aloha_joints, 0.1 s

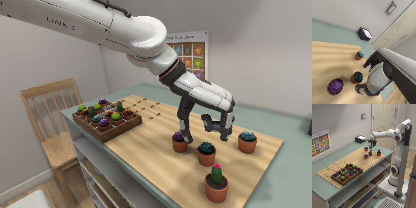R joints 14 -5 119 -42 42 41, 557 -179 98, 0 0 -100, 70 -71 0, 47, tips 21 19 177, 21 114 178, 9 62 105, -14 57 93, -30 55 85. Torso joints 349. Base. Camera 201 -396 375, 61 70 -39, 72 -68 -10
[0.252, -0.081, 2.085, -0.737, 0.733, 0.712, 0.35, 0.021, 0.019, 0.177, 0.021, 0.114, 0.178, 0.009, 0.062, 0.105, -0.014, 0.057, 0.093, -0.030, 0.055, 0.085, 0.349, 0.000, 0.000, 0.000]

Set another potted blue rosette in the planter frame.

[0.251, -0.061, 2.106, -0.757, 0.695, 0.754, 0.30, 0.021, 0.024, 0.177, 0.021, 0.109, 0.178, 0.009, 0.062, 0.105, -0.014, 0.057, 0.093, -0.030, 0.055, 0.085, 0.349, 0.000, 0.000, 0.000]
